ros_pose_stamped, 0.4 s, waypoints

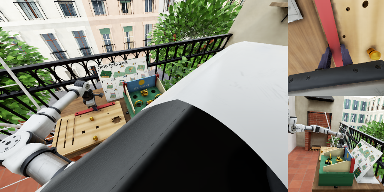R 808 -92 38, 0 0 -100, -93 37 0, 25. Base. Camera 228 -55 646, 49 -47 -73, -69 -72 0
pose: {position: {x: 0.8079, y: -0.0919, z: 0.0384}, orientation: {x: -0.561, y: 0.828, z: 0.000, w: 0.001}}
gripper: {position: 0.0255}
base: {forward: 0.0000, left: 0.0000, turn_left: 0.000}

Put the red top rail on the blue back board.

pose: {position: {x: 0.8079, y: -0.0919, z: 0.0634}, orientation: {x: -0.561, y: 0.828, z: 0.001, w: 0.001}}
gripper: {position: 0.0003}
base: {forward: 0.0001, left: 0.0000, turn_left: 0.000}
